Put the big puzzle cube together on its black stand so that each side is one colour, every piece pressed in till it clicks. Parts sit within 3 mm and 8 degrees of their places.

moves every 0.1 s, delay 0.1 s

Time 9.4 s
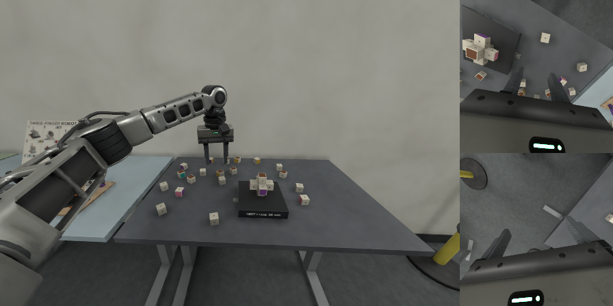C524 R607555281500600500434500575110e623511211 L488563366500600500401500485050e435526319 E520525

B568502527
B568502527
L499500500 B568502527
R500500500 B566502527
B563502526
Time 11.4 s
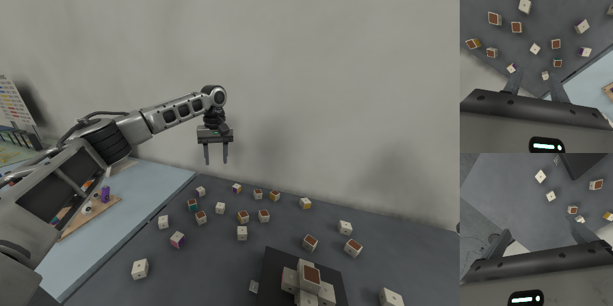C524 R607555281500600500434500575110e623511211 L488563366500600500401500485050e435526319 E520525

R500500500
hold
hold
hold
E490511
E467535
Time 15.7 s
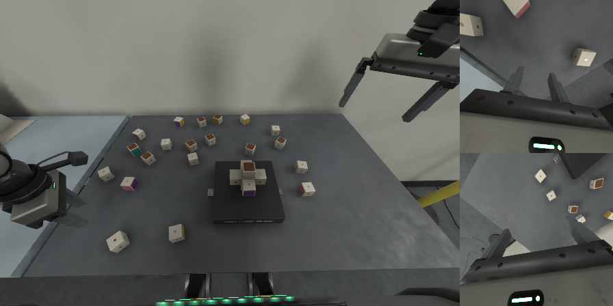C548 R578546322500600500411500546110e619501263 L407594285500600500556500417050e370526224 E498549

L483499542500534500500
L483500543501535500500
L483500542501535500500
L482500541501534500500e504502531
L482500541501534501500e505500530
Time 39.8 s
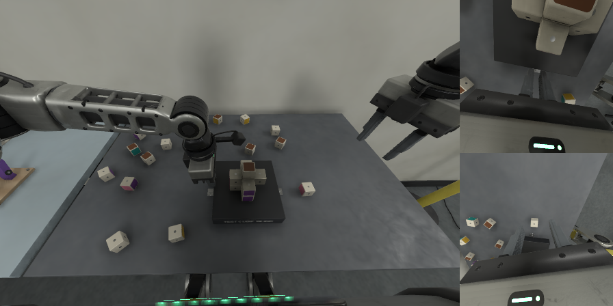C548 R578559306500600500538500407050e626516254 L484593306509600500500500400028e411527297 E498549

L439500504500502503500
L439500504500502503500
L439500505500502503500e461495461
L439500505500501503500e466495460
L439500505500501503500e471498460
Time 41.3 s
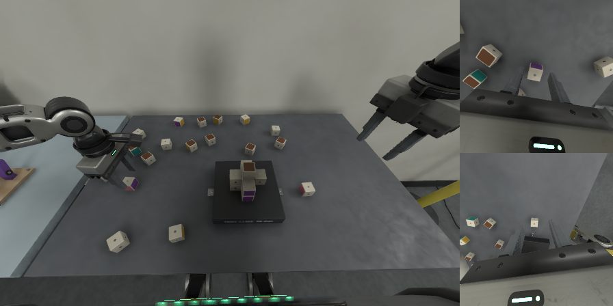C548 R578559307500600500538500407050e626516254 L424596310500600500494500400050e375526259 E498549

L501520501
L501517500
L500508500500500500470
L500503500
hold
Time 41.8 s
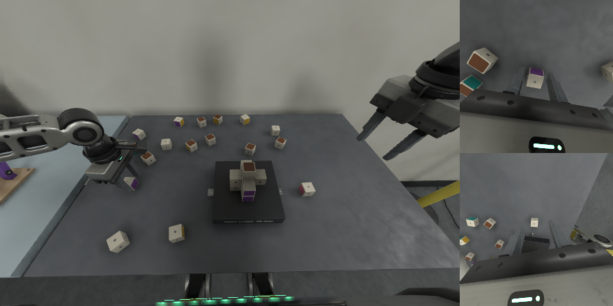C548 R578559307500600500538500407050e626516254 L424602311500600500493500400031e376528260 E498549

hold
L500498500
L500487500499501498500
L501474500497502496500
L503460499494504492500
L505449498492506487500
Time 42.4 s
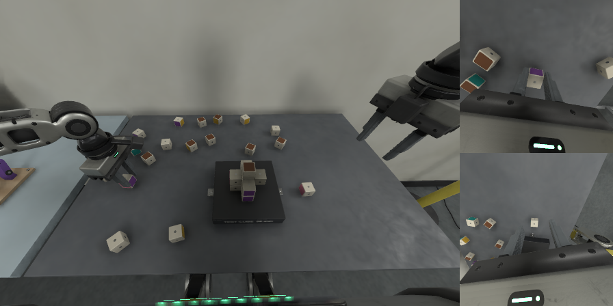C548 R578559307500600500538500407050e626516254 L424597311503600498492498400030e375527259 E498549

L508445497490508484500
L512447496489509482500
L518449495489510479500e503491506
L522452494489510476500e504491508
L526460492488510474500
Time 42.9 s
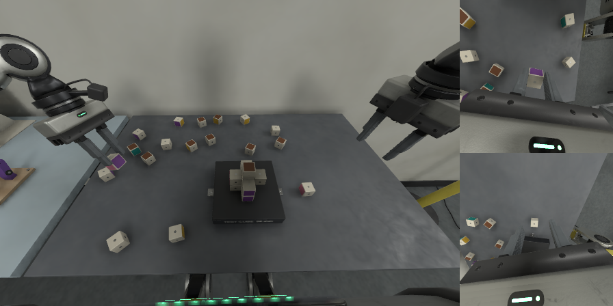C548 R578559306500600500538500407050e626516254 L430569309531593478475486404030e375522259 E498549

L530469491488510472500
L531482490490509472500
L530492490491508473500
L524498492493505479500
L517500495496503485500
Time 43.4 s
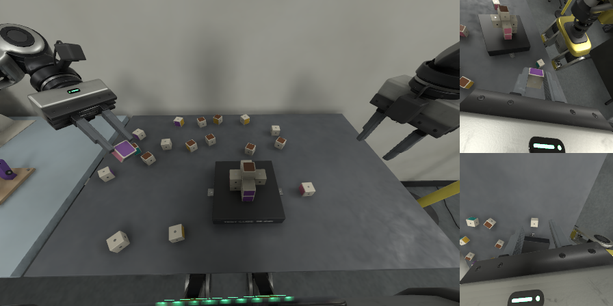C548 R578559307500600500538500407050e626516254 L445554304565561454451487414030e378524264 E498549

L508500497498502492500
hold
L500500500
hold
L502501500501500501500
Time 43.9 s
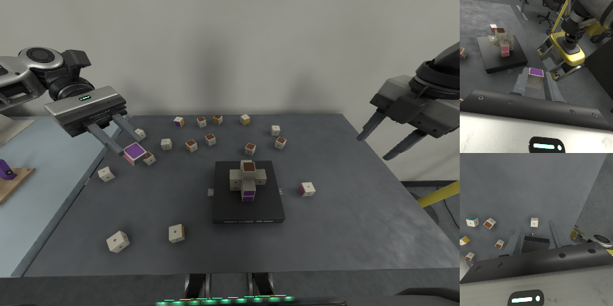C548 R578559307500600500538500407050e626516254 L449554302571550450446491416030e378527265 E498549

L509501498506502502500
L518500495512505503500e503492504
L528499493518508505500
L535500491522511507500
L538500490523513508500
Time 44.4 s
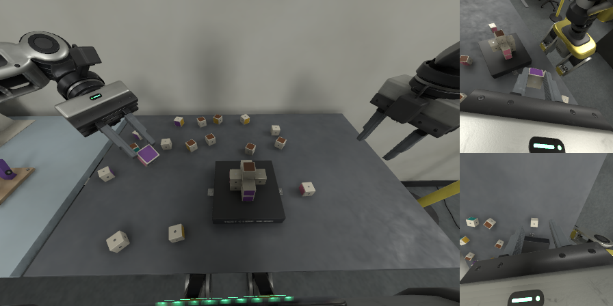C548 R578559306500600500538500407050e626516254 L459554300563564455439505421030e379524267 E498549

L539500490522514508500
L539500490521515508500e523481527
L538501490521516509500
L538505490520517510500
L538511490518517511500
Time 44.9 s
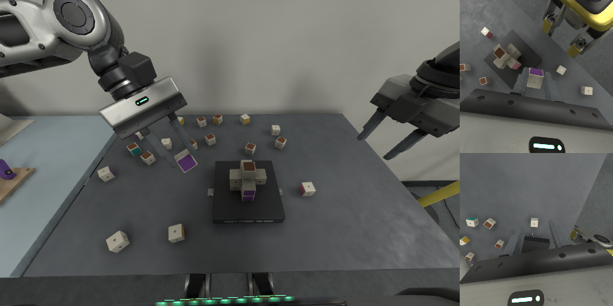C548 R578558307500600500538500407050e626516254 L480555295539588472417520448030e390515281 E498549

L536518491517518511500e548481531
L534524492516518512500e553482528
L531532492515518513500e557488525
L526539493513518513500e558496521
L518541495510515511500e548502515
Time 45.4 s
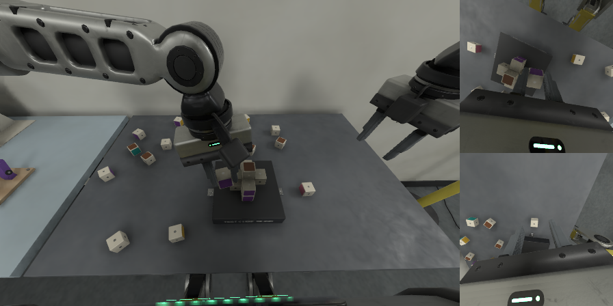C548 R578559306500600500538500407050e626516254 L498568290510599492402509484030e418506297 E498549

L509538498507511508500
L503528499504506504500
L501517500
L500507500
L500502500
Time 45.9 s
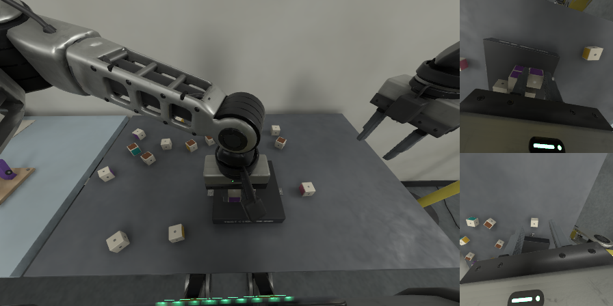C548 R578559307500600500538500407050e626516254 L502584289500600500400500499030e434510302 E498549

hold
hold
L501514502
L502526504
L503523503
L502512502
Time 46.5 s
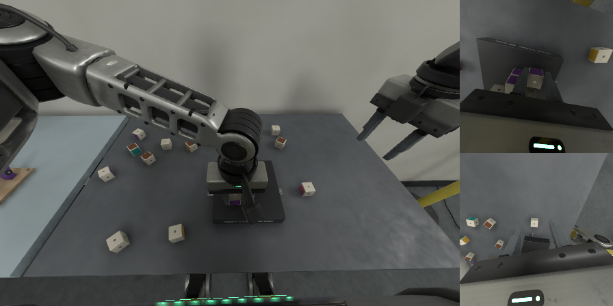C548 R578559306500600500538500407050e626516254 L503591290500600500400500498030e435513303 E498549

L501505502
L501502501500500500514
L500502501500500500509
hold
hold
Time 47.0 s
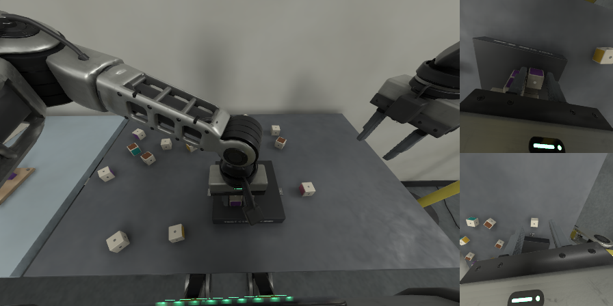C548 R578559306500600500538500407050e626516254 L503593290500600500400500498039e436515303 E498549

L500499498
L500501492503500500500
L500503486506500500500
L500504489507500500500
L499503496506500500469
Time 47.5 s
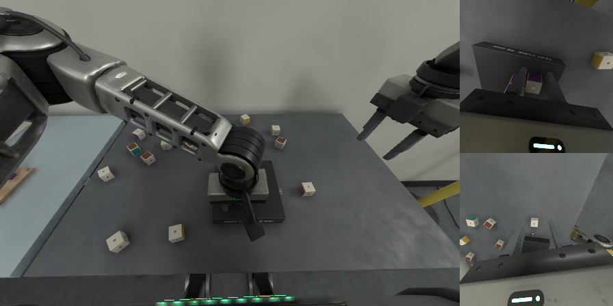C548 R578559307500600500538500407050e626516254 L503594286500600506400500498039e438515304 E498549

L499502500
L500501500501500500500
hold
L500500501
L499500508e498496499
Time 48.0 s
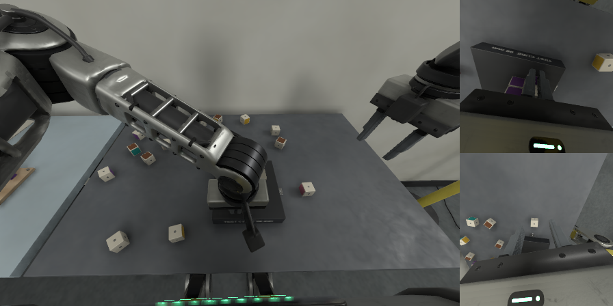C548 R578559307500600500538500407050e626516254 L503594286500599510400500498007e440514304 E498549

L499500514
L500500513
L501500509
L504500507
L506500507
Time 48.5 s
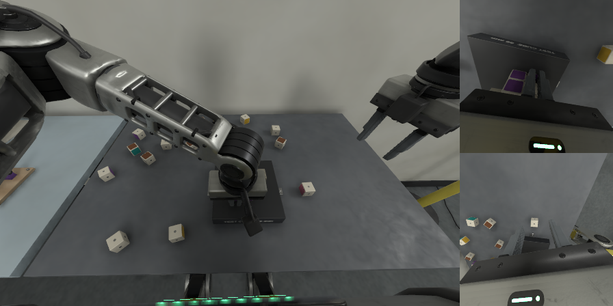C548 R578558307500600500538500407050e626516254 L503594291500600509400500498007e438513303 E498549

hold
hold
hold
L500499499
L498497491502498500500
L488487484501492499500
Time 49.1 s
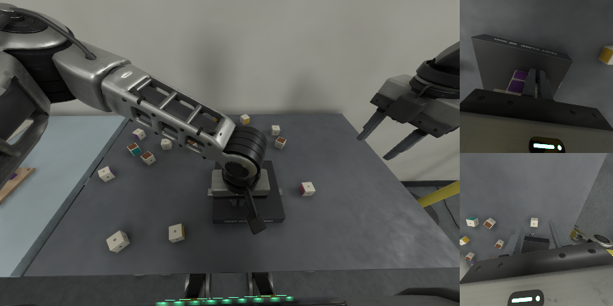C548 R578558307500600500538500407050e626516254 L504594291500600509400500498007e439514304 E498549

L476477487501485499540
L465476507500476498540
L459480527500469497538
L457485540500466497500
L459489545499466498500e454496481
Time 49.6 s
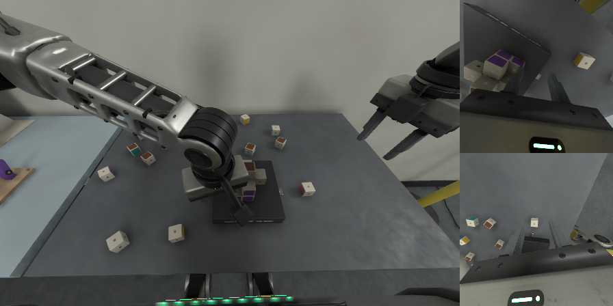C548 R578559307500600500538500407050e626516254 L491585292500599510407504464050e423508299 E498549

L460492546499466498500e462498481
L459494546500466497500e468503482
L457496544501466497500e470504482
L456497542500466498500e475504484
L454498541500465498500e480505486
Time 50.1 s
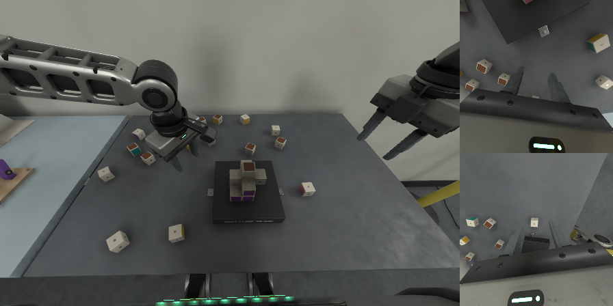C548 R578559307500600500538500407050e626516254 L470581314500600509442507419050e402509289 E498549

L453499540500465498500e484505488
L453500539501465498500e487505490
L453502538501465498500e491506493
L452504538501465498500e495507497
L452505538501465497500e499506501
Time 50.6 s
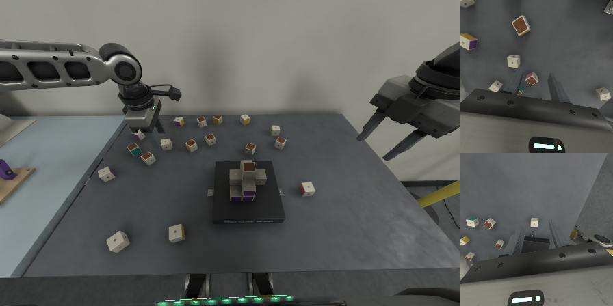C548 R578559306500600500538500407050e626516254 L442580338499600508511508401050e393512283 E498549

L453507538501465497500
L453509538501466498500
L454512538500466498500
L456516536501467498500
L464521529501472499500
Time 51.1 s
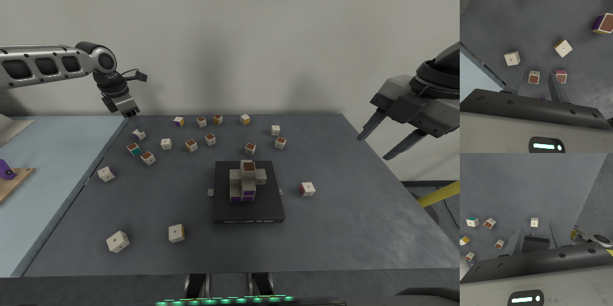C548 R578559307500600500538500407050e626516254 L419584356499600508565507424050e396517287 E498549

L475523522501478499500
L488521512501488500500
L497516504
L501508501
hold
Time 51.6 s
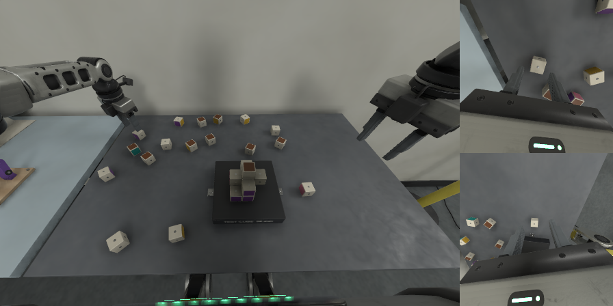C548 R578559306500600500538500407050e626516254 L404595368498600507590505456050e404526293 E498549

hold
L501500500500500500500
L500501500
L501511501
L501520501
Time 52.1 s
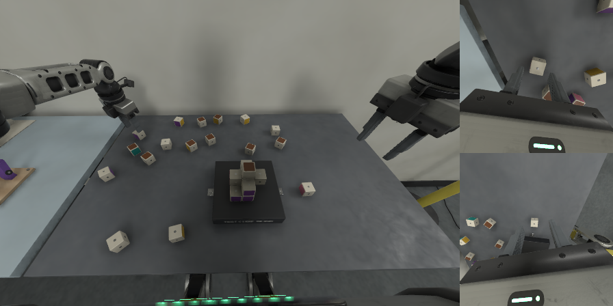C548 R578559307500600500538500407050e626516254 L404596368498600508589506456050e404527293 E498549

L500517500
L500508500500500500470
hold
hold
hold
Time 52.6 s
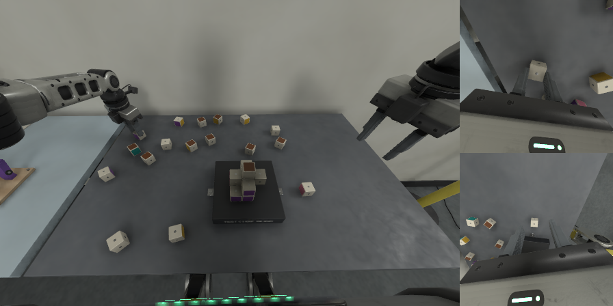C548 R578559307500600500538500407050e626516254 L405602368498600507589505456030e405530294 E498549

L500498500
L502487499e497489499
L505473496500499499500e492480495
L517464487500497499500e484472490
L529462478499495499500
L538465471499494500500
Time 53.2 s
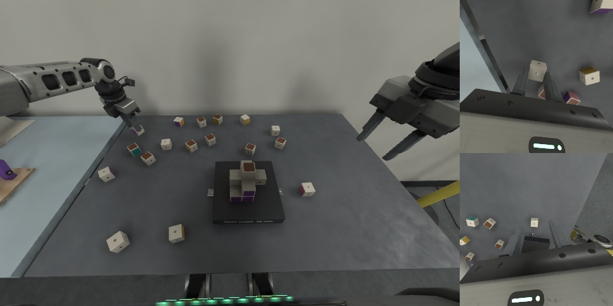C548 R578559307500600500538500407050e626517254 L408593366498600508590505457030e402523291 E498549

L542471468499494499500
L545478466499494499500
L546482465499493499500
L547485465499493499500e499484494
L548487465500494499500e504483498
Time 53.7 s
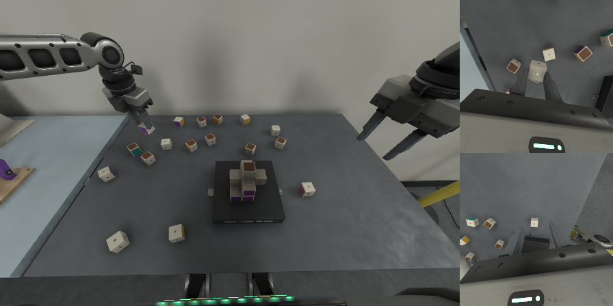C548 R578559307500600500538500407050e626516254 L428579351498600507594504467030e395511284 E498549

L549489464500494499500
L549491464499493499500
L549493464499493498500
L549494464499493498500e519488510
L549496464499494499500e524486512
